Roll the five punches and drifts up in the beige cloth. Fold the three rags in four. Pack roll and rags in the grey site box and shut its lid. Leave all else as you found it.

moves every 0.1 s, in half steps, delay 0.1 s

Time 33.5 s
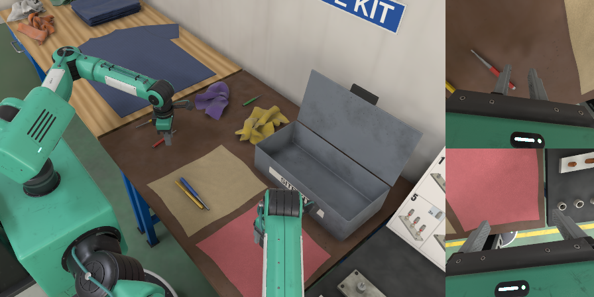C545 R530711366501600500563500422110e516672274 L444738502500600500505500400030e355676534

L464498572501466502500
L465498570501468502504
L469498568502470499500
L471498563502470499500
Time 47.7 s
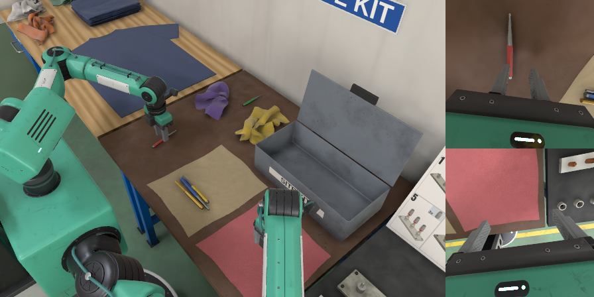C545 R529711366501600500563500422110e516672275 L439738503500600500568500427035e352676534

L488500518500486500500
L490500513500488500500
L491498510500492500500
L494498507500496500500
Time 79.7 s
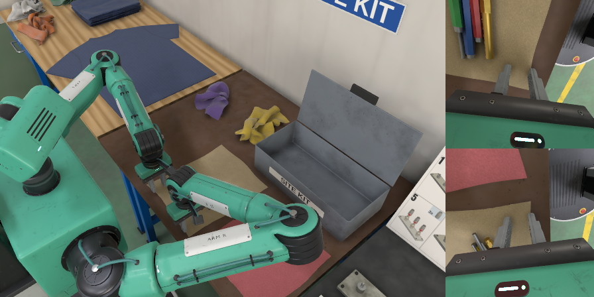C545 R470747412500600500421500438029e535663352 L441747449500600500421500439031e394677528

R499504498500500500503 L499504498
L500504500
hold
hold
hold
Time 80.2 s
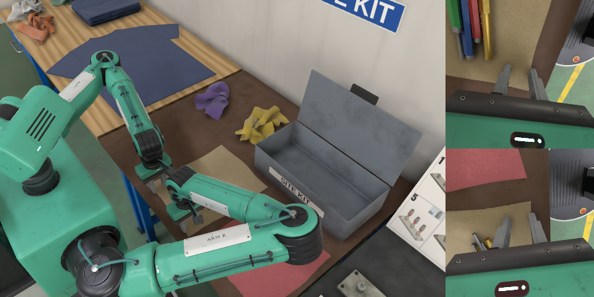C545 R470747412500600500421500438031e535663352 L441748449500600500421500439031e394677528

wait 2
R499504498500500500494 L500502500502500499495
hold
R500504500500500500497 L500502500500500500497
R501502502 L501502502
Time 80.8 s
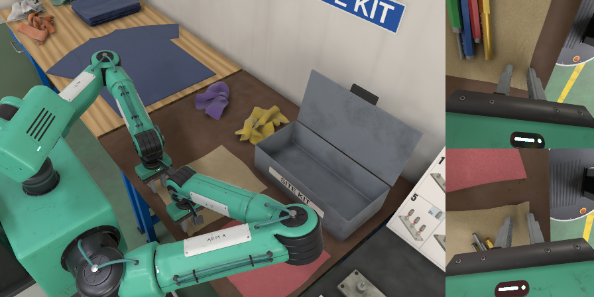C545 R470747411500600500421500438026e535664352 L441748449500600500421500439026e394677528

R501504502500500500496 L503502501500500500496
R503504501 L503504501
R502504499500500500496 L501504502502500499496
R502504499 L501502502
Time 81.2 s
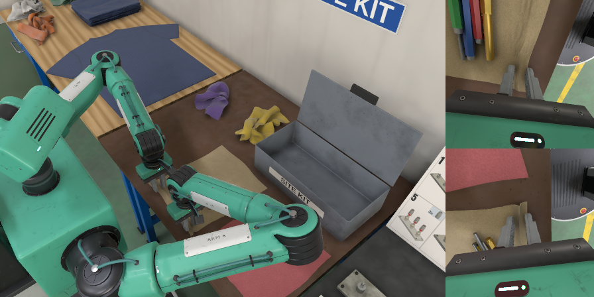C545 R470747412500600500421500438019e535664352 L441748449499600500421499439020e394677528

R503504501500500500497 L501502502500500500496
L503504501
R501504502499500498494 L503504501500500500494
R503504503499500498494 L504502505502500499494
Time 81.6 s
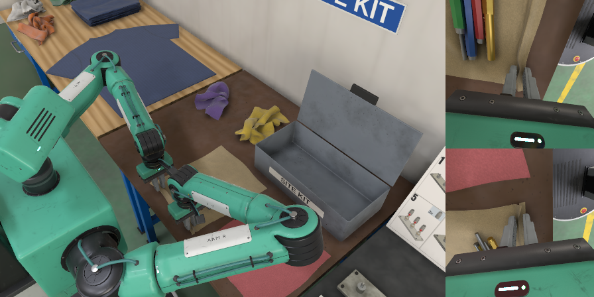C545 R471747412500600500421500438012e535664352 L442748450499600500421499439012e394677528

R506504504 L505504507
hold
R500504500500500500495
L500502500
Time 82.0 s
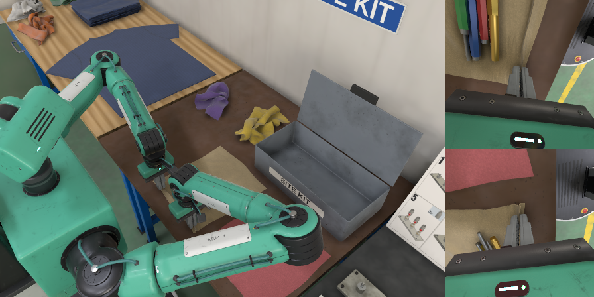C545 R472747413501600500421501438002e535664352 L443748451500600500421500439003e394677528

hold
hold
L500504500
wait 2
R500496500499500503500 L501496502498498501500
R501488502496500506500 L503490503495498504500
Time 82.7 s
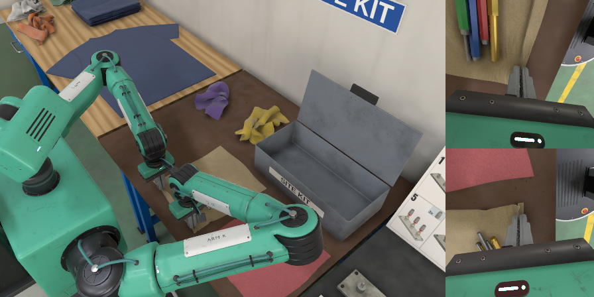C545 R472747413501600500421500438002e535664352 L443748451499600500421500439003e394677528

R504480505495500509500 L505480502494500507495
R507476506494500511500 L503474503492500507500
R507476506492500512500 L507476506491500510500
R510478509490502513500 L509480507490500513500
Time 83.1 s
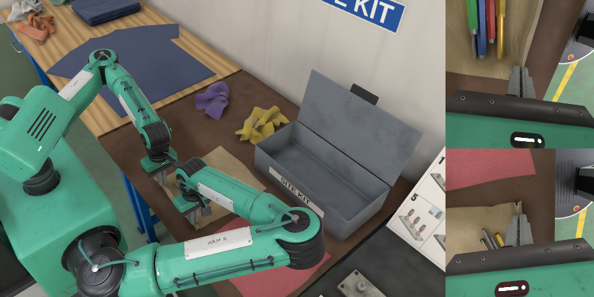C545 R473743414493600495421492439002e536663350 L444744452494600495422492438002e393676529

R513480510488500513500 L513480510489500515500
R513480512487500516500 L515480511487500516500
R516484513487500516500 L516484513487500516500
R516490513487500516500 L516488513487500516500
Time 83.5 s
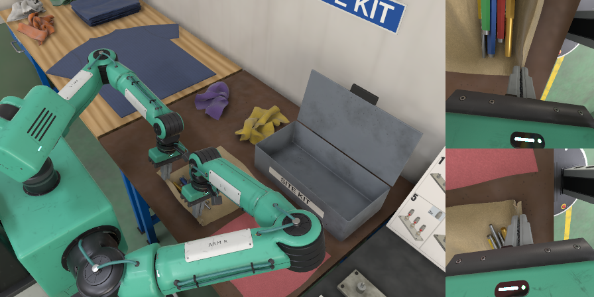C545 R476738417482597486423477440002e536664349 L447740454482597486423477440002e392676529

R516494513487500516500 L515492511489500515500
R515498511489500515500 L515498511489500515500
R515500511489500515500 L514502514489500515500
R515502511487500516500e498512518 L516502513487500516500
